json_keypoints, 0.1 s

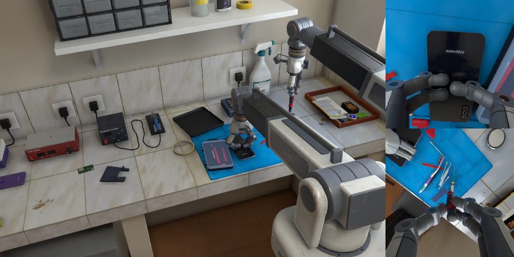R 647 -59 214, -1 0 -100, 71 -70 0, 7, tips 0 -13 145, 12 12 147, -12 10 147. L 637 153 5, 1 0 -100, -6 100 0, 1, tips 0 9 124, 12 -9 125, -12 -9 125. Camera -360 583 896, 79 -19 -59, -28 -96 -7
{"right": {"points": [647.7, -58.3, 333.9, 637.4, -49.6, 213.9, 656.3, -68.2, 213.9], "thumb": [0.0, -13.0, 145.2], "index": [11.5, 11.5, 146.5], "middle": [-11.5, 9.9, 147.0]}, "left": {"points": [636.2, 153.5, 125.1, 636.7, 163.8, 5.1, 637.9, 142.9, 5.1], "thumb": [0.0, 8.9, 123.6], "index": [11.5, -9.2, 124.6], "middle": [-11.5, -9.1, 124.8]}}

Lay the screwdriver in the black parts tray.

{"right": {"points": [649.4, -57.5, 333.8, 641.3, -51.1, 213.8, 655.5, -65.2, 213.8], "thumb": [0.0, -7.7, 143.2], "index": [11.5, 5.2, 144.3], "middle": [-11.5, 6.8, 145.8]}, "left": {"points": [636.1, 154.9, 130.3, 635.8, 168.3, 10.3, 637.3, 142.0, 10.2], "thumb": [0.0, 11.5, 127.2], "index": [11.5, -11.7, 129.2], "middle": [-11.5, -11.7, 129.3]}}
